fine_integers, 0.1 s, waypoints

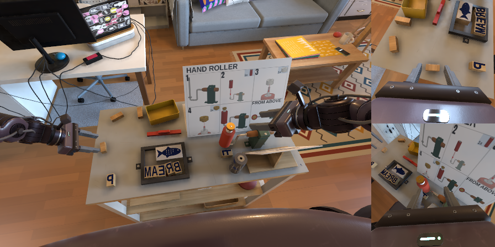R 421 -290 215, 51 44 -74, 64 -77 -1, 54. L 504 296 60, 12 -61 -78, -98 -19 0, 57. Base. Head -8 56. Camera 125 -10 693, 55 -8 -83, -14 -99 0
42124,-28953,21531,-25544,-9235,-9799,5419,50418,29613,5996,20261,-16653,7158,5664,0,0,0,-1402,9763

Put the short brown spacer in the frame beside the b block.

42191,-29045,21531,-25578,-9246,-9791,5419,50577,29043,4488,20291,-16589,7192,5664,14,35,1,-1355,9765
